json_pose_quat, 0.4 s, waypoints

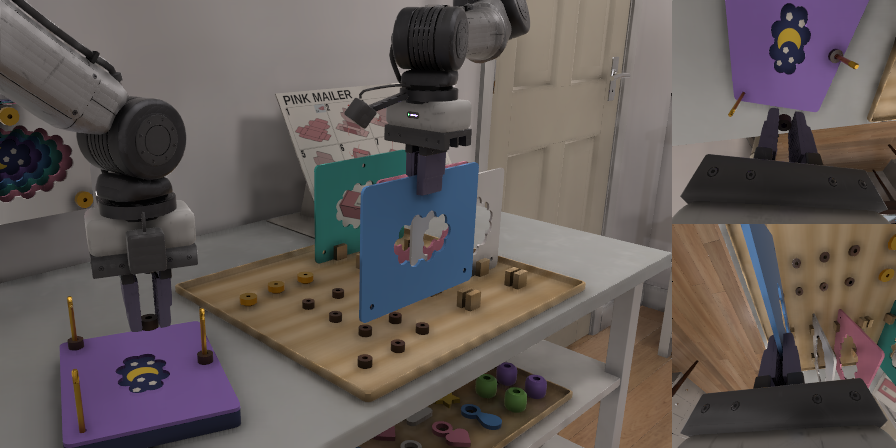R -130 -47 206, 0 0 -100, 98 -21 0, 4. L -11 295 126, 0 0 -100, -53 -85 0, 16. Base. Camera -508 675 400, 55 -78 -29, -81 -58 0
{"right": {"position": [-0.130, -0.047, 0.206], "rotation": [0.000, 0.777, 0.629, 0.000], "gripper": 0.004}, "left": {"position": [-0.011, 0.295, 0.126], "rotation": [0.001, 0.961, -0.276, -0.001], "gripper": 0.016}, "base": [0.000, 0.000, 0.000]}

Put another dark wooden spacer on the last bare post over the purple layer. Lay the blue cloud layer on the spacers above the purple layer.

{"right": {"position": [-0.115, 0.024, 0.207], "rotation": [-0.001, 0.777, 0.629, 0.001], "gripper": 0.000}, "left": {"position": [0.008, 0.368, 0.125], "rotation": [0.000, 0.961, -0.276, -0.001], "gripper": 0.000}}
